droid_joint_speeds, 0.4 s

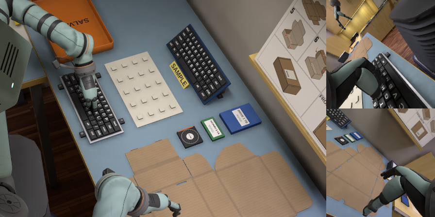R joints 71 96 -38 138 -132 92 -140, 445 -262 200, -1 0 -100, 100 0 -1, 81, tips 13 -10 103, 18 89 104, 3 90 105. L joints 25 77 -22 131 111 -68 -16, 371 217 26, 0 0 -100, -18 98 0, 0, tips 18 -37 68, 15 -36 103, 5 -37 63. Torso joints 161. Base. Camera 238 -795 1393, 21 56 -80, 96 -26 7

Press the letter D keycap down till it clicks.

[-0.02, 0.02, 0.01, 0.00, 0.01, -0.03, 0.01, 0.00, 0.000, 0.000, 0.000, 0.000, 0.000, 0.000, 0.000, 0.000, 0.000, -0.23, 0.24, 0.28, -0.11, 0.38, 0.03, -0.36, 1.00, 0.000, 0.000, 0.000, -0.001, 0.002, -0.001, 0.000, 0.000, 0.000, 0.001, 0.000, 0.000, 0.000]
